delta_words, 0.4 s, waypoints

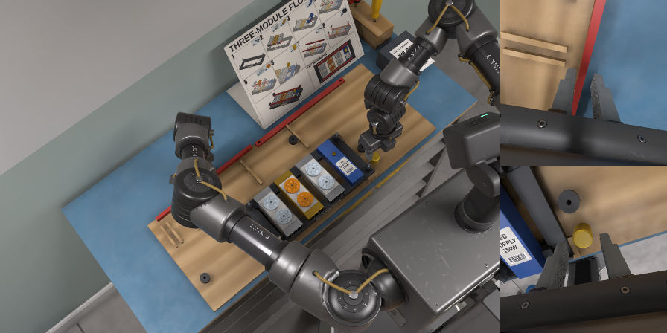R 237 1431 724, 0 100 0, 85 0 53, 41. L -259 1445 669, -1 100 0, -63 -1 77, 21. Base. Camera 1499, -8 90 43, 100 9 0

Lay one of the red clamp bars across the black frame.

R down 24 near 1 cw 1 L right 0 B500500500
